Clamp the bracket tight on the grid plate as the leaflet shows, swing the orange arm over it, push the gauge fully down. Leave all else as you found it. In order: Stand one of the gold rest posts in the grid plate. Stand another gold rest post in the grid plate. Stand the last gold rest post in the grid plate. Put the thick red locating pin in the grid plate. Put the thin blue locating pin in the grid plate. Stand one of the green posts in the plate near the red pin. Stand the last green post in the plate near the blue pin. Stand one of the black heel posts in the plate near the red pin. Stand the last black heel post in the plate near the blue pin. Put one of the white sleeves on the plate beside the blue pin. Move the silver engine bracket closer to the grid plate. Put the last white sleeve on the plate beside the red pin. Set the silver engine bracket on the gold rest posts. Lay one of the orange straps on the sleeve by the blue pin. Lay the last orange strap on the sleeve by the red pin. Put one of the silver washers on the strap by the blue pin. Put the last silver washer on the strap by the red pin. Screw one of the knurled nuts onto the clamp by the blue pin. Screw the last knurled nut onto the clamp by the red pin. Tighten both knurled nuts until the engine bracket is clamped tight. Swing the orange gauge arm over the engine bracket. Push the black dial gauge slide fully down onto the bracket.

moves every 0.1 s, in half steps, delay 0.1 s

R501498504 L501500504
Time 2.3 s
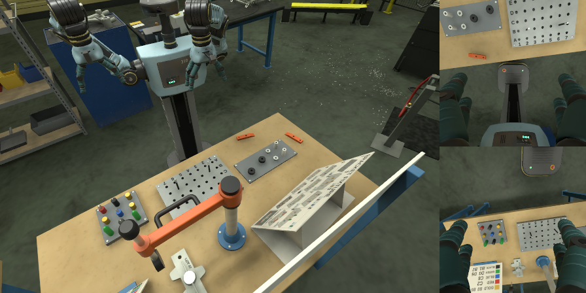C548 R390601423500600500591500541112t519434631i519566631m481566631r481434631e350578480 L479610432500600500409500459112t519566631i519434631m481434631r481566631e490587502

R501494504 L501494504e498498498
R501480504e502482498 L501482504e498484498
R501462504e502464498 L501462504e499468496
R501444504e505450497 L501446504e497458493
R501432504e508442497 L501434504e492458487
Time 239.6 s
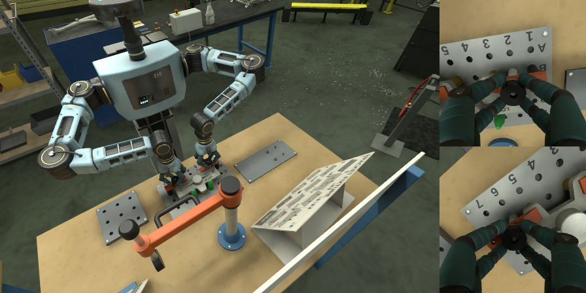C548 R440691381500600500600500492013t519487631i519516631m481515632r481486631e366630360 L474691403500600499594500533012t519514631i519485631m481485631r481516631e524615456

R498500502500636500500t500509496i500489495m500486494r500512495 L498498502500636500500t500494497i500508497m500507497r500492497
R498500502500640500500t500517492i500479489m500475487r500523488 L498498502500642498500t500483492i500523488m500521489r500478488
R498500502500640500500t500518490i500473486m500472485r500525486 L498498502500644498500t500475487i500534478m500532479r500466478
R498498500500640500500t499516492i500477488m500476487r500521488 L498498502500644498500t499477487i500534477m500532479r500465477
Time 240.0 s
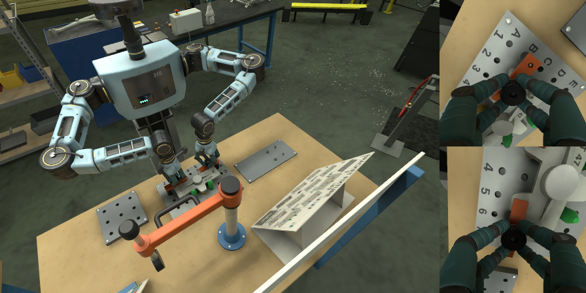C548 R440691381500600500573500432009t519489631i519514630m481513631r481489630e367631360 L474691403500600499594500466008t519512630i519488631m481488630r481514631e524614456

R498496502500640500500t499513494 L498496502500642498500t498480489i500531479m500529481r500469480e497492495
R498496502498640500500t498512494m500480489 L498496502500642500500t498482490i500530480m500527482r500471482
R496496501498640500500 L498494502500642500500i500529482m500526484r500472483
R496496501498640500500 L498494502500644500500t498483491m500525484r500473483
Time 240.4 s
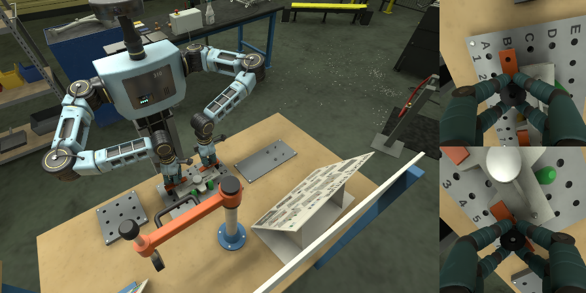C548 R440691381500600500490500401004t520492629i519511630m481510630r481490630e366634361 L474692403500600500528500404001t521508628i519490630m481492629r481509629e524614456

R496496501500642500500 L498496502498644500500i500528483m500525485r500474484
R496496501500642500500 L498496502498644500500t498484491i500527483m500524485e500492500
R496496501500640500500 L498494502498642500500t498485492i500527484r500475485
R496496501498640500500 L498494502500642498500i500526484m500523486
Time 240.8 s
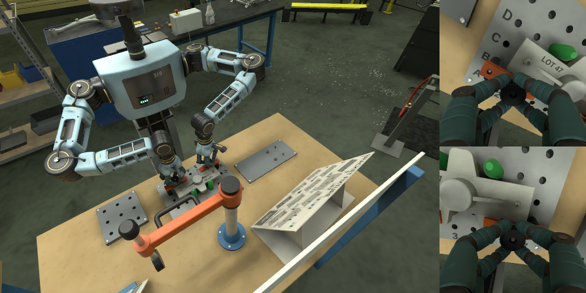C548 R440691381500600500420500440004t520492629i519511629m481510630r481490630e366637362 L474692403500600500448500415002t521507629i519490630m481492629r481510629e524613456

R496496501498640500500 L498494502500642498500i500526485r500476486
R496496501498640500500 L496494501500642498500m500522487
R496496501500640500500 L496494501500644500500
R496496501500640500500 L496494501500644500500e500494500
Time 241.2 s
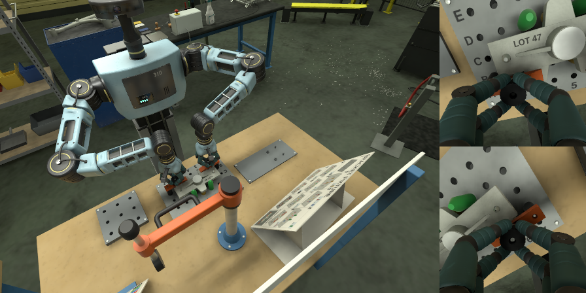C548 R440691381500600500400500507003t520492629i519511629m481510630r481490630e366639363 L474692403500600500404500471002t521508629i519490630m481492629r481510629e524613455

R496496501500642500500 L496494501500644500500
R496496501500642500500 L496494501500642500500t498486493i500525485r500477487
R496496501500642500500 L496494501500642500500
R496496501500640500500 L496494501500642500500
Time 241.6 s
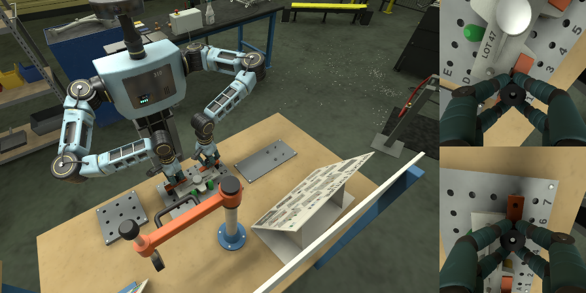C548 R440691381500600500446500584003t520492629i519511629m481510630r481490630e365643364 L474692402500600500420500560002t521508629i519489630m481492629r481510629e524612455

R496496501500640500500 L496494501500644500500e500494500
R496494501500640500500 L495494503500644498500i500524486m500521488
R496494501500640500500 L495494503500644498500
R496494501500640500500 L495494503500642498500t498487493r500478487
